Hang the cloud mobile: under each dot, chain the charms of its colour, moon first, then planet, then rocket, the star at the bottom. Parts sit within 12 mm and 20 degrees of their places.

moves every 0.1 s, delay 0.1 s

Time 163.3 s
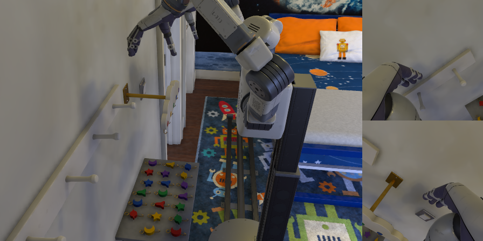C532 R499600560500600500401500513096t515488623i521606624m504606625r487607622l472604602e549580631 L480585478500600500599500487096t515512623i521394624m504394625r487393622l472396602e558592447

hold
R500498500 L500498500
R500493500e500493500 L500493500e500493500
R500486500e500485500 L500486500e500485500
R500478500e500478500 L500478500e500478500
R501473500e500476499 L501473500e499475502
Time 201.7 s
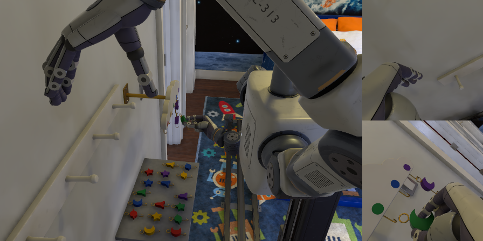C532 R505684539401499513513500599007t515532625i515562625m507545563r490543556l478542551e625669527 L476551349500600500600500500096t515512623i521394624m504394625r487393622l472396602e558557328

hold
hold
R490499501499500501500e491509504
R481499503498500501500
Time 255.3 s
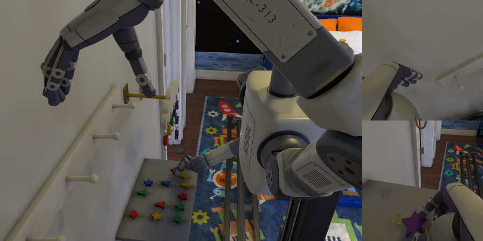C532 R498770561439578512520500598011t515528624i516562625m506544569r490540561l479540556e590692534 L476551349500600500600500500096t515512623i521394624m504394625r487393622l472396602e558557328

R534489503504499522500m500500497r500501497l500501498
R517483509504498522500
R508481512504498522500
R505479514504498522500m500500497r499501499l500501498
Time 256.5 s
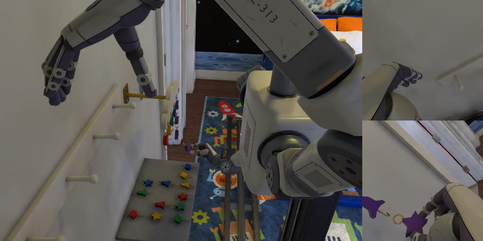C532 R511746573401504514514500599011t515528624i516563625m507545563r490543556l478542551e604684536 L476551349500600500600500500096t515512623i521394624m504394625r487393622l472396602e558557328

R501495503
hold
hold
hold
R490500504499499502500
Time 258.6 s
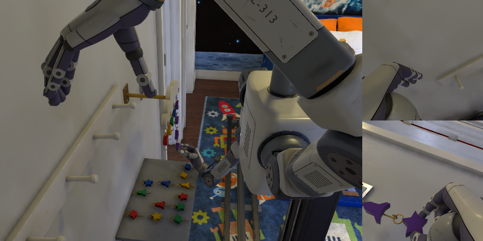C532 R498748577409461510511499599011t515528624i516563625m507545563r490543556l478542551e570699529 L476551349500600500600500500096t515512623i521394624m504394625r487393622l472396602e558557328

hold
R500500500t501506499i501495499
R501500500t499500500i500499500
R503500500t500498500i500502500
R506500499t500496500i500504500
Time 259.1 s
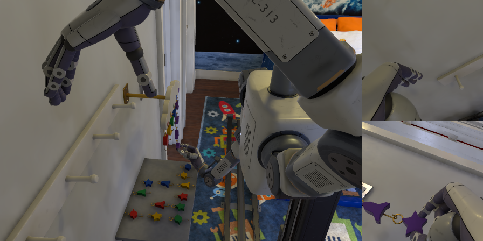C532 R498748577408461510511499599012t515527624i516563625m507545563r490543556l478542551e570699529 L476551349500600500600500500096t515512623i521394624m504394625r487393622l472396602e558557328

R515501498499500497500t500490500i500512500m500500502r500499502l500499501
R526502496499501493500t500484500i500519500m500499507r500496504l501498505
R530502496497501486500t500488500i499515500m500498507r500499505l501499504
R526500496496502482500m500499508r500499503l501498504e554478513
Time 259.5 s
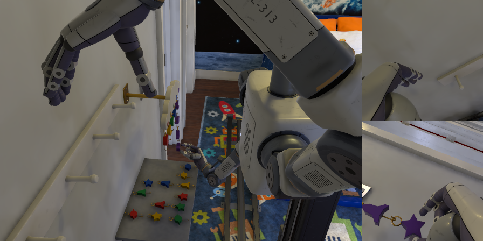C532 R503749577407465511512500599027t515518624i515575626m507545565r490542557l478540552e577698530 L476551349500600500600500500096t515512623i521394624m504394625r487393622l472396602e558557328

R519497497496502480500i500502500r500500506l500499504
R512497497496502479500m500500504r500499505l500499504
R508497498495502478500r500499505l500501503
R506496498495502479500r500500502l501500502
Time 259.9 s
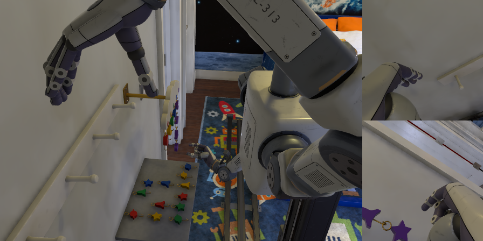C532 R511749576402490515515502599037t515511624i515583625m507544573r490540564l478539558e596689534 L477550349500600500600500500096t515512623i521394624m504394625r487393622l472396602e558557328

R507496498495502479500
R508496498496503479500
R508497498496503478500e523483499
R506497499495502478500
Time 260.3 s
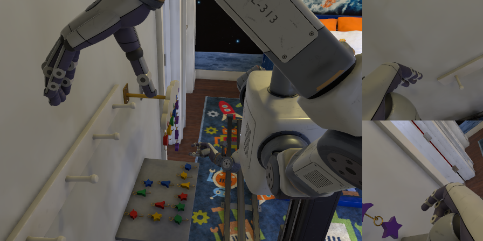C532 R514749575403519518519503598037t515511624i515583625m507543574r490540566l479539560e608681535 L476551349500600500600500500096t515512623i521394624m504394625r487393622l472396602e558557328

R504500499495502479500
R503505499495502479500
R501514499496502478500
R499520500496502478500
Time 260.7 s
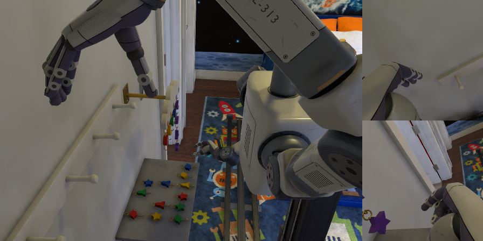C532 R516750575413546519523504597037t515511624i515583625m507543574r490540566l479539560e614676536 L476551349500600500600500500096t515512623i521394624m504394625r487393622l472396602e558557328

R497525500495503478500
R496527501495503478500
R496528501495503478500
R496526501495502479500
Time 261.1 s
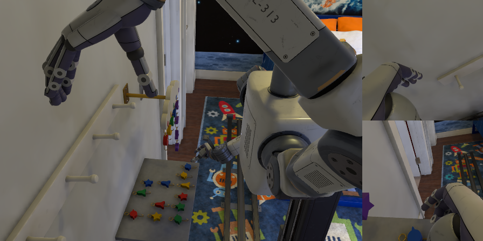C532 R516760574431570518527502596037t515511624i515583625m507543574r490540566l479539560e608678540 L476551349500600500600500500096t515512623i521394624m504394625r487393622l472396602e558557328

R496522500496502482500
R497516500497501487500
R499509500498501493500e488502506
R500503500499500497500
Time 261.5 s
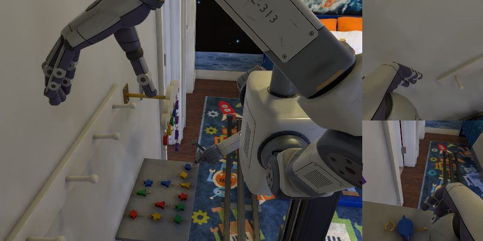C532 R515769575450585515530500595037t515511624i515583625m507543574r490540566l479539560e599681544 L476551349500600500600500500096t515512623i521394624m504394625r487393622l472396602e558557328

hold
hold
R500500500
R495503502t500505500i500495500
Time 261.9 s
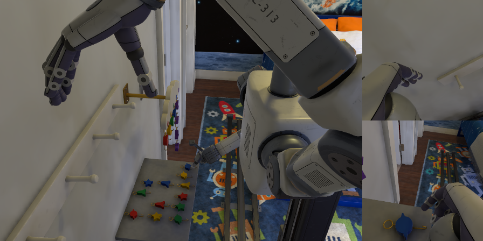C532 R515770575452586515530500595037t515511624i515583625m507543574r490540566l479539560e598681545 L476551349500600500600500500096t515512623i521394624m504394625r487393622l472396602e558557328

R486507505
R482512506i500495500
R484516505t500504500i500495500
R490515503i500495500
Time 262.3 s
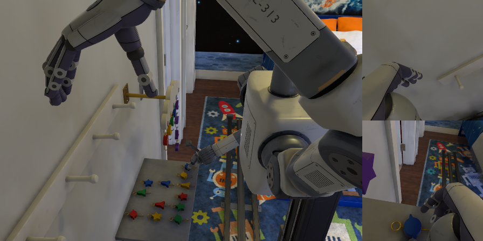C532 R511773576452586515530500595030t515515624i515578625m507543574r490540566l479539560e594683545 L476551349500600500600500500096t515512623i521394624m504394625r487393622l472396602e558557328

R495510501t500504500i500495500
R499505500t500504500i500495500
R500502500t500504500i500495500
Rt500504500i500495500
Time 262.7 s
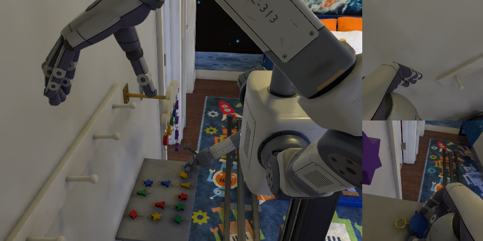C532 R509777577452586515530500595024t515519624i515572626m507543574r490540566l479539560e590686543 L476551349500600500600500500096t515512623i521394624m504394625r487393622l472396602e558557328

Rt500504500i500495500
Rt500504500i500495500
Rt500501500i500498500
Rt500505499i500494498m500500499r500500499l500500499
R501498500t500509498i501490497m500500497r500500497l500500497
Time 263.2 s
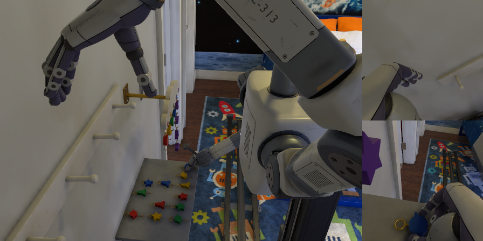C532 R509777577452586515530500595018t515522625i515568626m507543574r490540566l479539560e590686543 L476551349500600500600500500096t515512623i521394624m504394625r487393622l472396602e558557328

R503490499t501512498i502489497l501500497
R504479497501500502500m500500497r500500497
R505464493501501508500t501512497i501489497m500500497r500500497l501501497
R505455489502501515500m500500497
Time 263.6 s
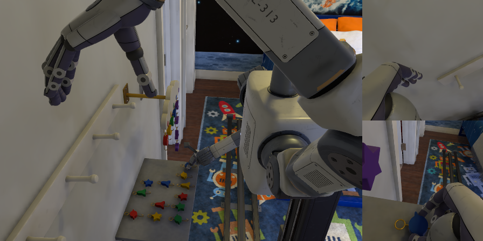C532 R509774577452586515530500595017t515523624i516566625m507543572r490540563l479539557e593685544 L476551349500600500600500500096t515512623i521394624m504394625r487393622l472396602e558557328

R504451486502501520500m500500497r500500497
R501453486502501521500m500500497r500500497l500500498
R500454486502502522500
R499456487503502522500m500500497r500501497l500500498e526491484
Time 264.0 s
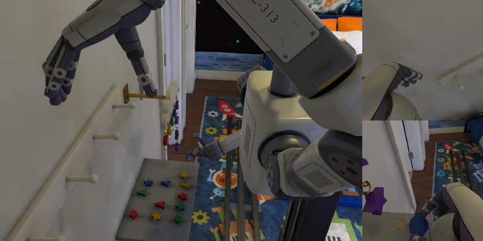C532 R510755572434573517531505595016t515524624i515566625m507544567r491540560l479540554e605678542 L476551349500600500600500500096t515512623i521394624m504394625r487393622l472396602e558557328

R499457486503502522500
R499456487503501522500
R499456486502501523500m500501498r499501499l500501499
R499456486502501523500
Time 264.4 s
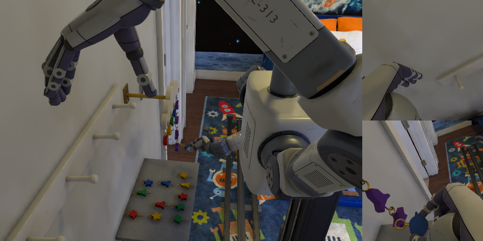C532 R509737567417551521531511595016t515524624i515566625m507544565r491541557l479540552e614675536 L476551349500600500600500500096t515512623i521394624m504394625r487393622l472396602e558557328

R499457486502501523500
R499457487503501522500r500501499l500501499
R498457487503501522500e510499482
R497458487503501521500
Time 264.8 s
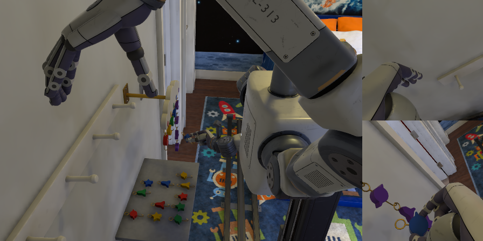C532 R509719562406524523528517595017t515524624i515566625m507545563r490542556l478541551e621674527 L476551349500600500600500500096t515512623i521394624m504394625r487393622l472396602e558557328

R498466489502501518500
R498474492501501513500
R499486496501501508500
hold
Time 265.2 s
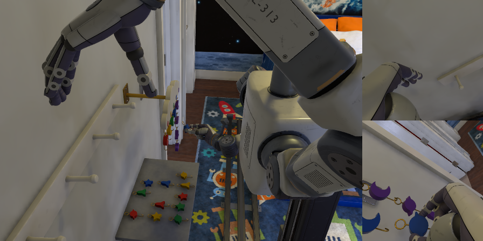C532 R508705558403501525525521595017t515524624i515566625m507545563r490542556l478541551e623674522 L476551349500600500600500500096t515512623i521394624m504394625r487393622l472396602e558557328

R500500500
hold
hold
R491500502501498500500
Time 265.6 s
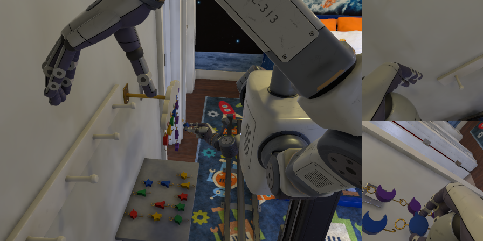C532 R508703557403498526525521595017t515524624i515566625m507545563r490542556l478541551e623675521 L476551349500600500600500500096t515512623i521394624m504394625r487393622l472396602e558557328

R482499504502497501500
R478499505
R482500504
R487501502t500511498r500501500
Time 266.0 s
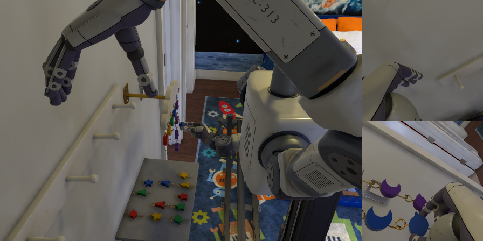C532 R502703558403496523522520596017t515524624i515566625m507545563r490542556l478541551e620677523 L476551349500600500600500500096t515512623i521394624m504394625r487393622l472396602e558557328

R492502501500499501500
R494506501501500506500
R495509501502500512500
R494511501502500516500
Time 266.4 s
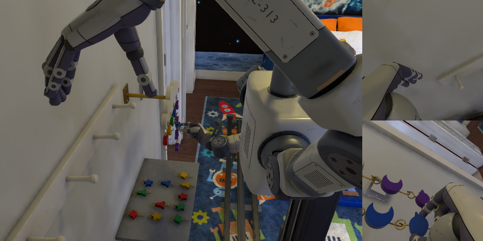C532 R498704559403491523521520596017t515523624i515566625m507545563r490543556l478541551e616681524 L476551349500600500600500500096t515512623i521394624m504394625r487393622l472396602e558557328

R493510501502500517500
R492509501502500517500
R493507501502500516500
R496504500502500511500
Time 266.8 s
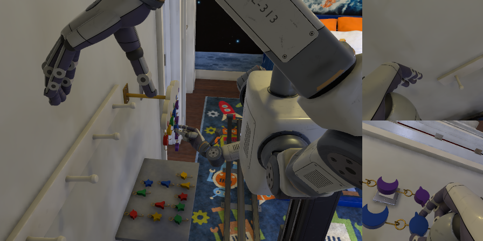C532 R496707559407469522516521596017t515523624i515566625m507545563r490543556l478541551e610687522 L476551349500600500600500500096t515512623i521394624m504394625r487393622l472396602e558557328

hold
R500500500500500501500
hold
R500500500
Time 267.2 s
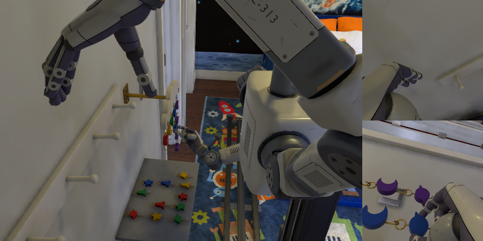C532 R495707559410462522514521597017t515523624i515566625m507545563r490543556l478541551e606689523 L476551349500600500600500500096t515512623i521394624m504394625r487393622l472396602e558557328

Rt500506499i501494499
R501500500t501500500i500499500
R502500500t500498500i500502500
R503500500t500496500i500504500
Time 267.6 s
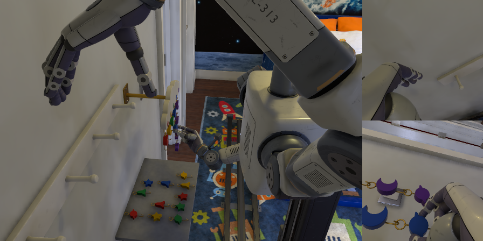C532 R495707559410463522514521597019t515522624i515567625m507545563r490543556l478541551e606689523 L476551349500600500600500500096t515512623i521394624m504394625r487393622l472396602e558557328

R510501498500500498500t500494500i500508500m500499503r500499502l500499501
R520504496499500495500t500495500m500500506r500497503l500498505e518486502
R525510494499499489500t500499500m500498507r500499505l500499504e523482500
R519518493499499484500m499500506r500499503l500499503e520485498
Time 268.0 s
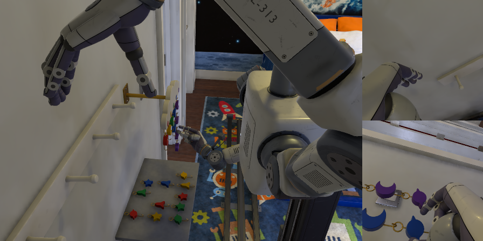C532 R500708558408467522515521596028t515517624i515575625m507544567r490541558l478540553e609687523 L476551349500600500600500500096t515512623i521394624m504394625r487393622l472396602e558557328

R508525493499499480500m499500505r500500502l501499504e512492494
R498529493498499479500r500501504l501499504e504499494
R491531493498498478500m500500502r500500504l501500504
R489532492498498478500
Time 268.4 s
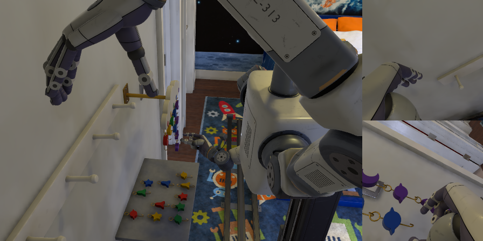C532 R503719556403491521519519596026t515518624i515576625m506543573r490541563l479539558e615683521 L477551349500600500600500500096t515512623i521394624m504394625r487393622l472396602e558557328

R489531492499498478500m500500501
R490531492499498478500r500499501
R490530493498498478500
R489531493498499478500r500499501e487509502
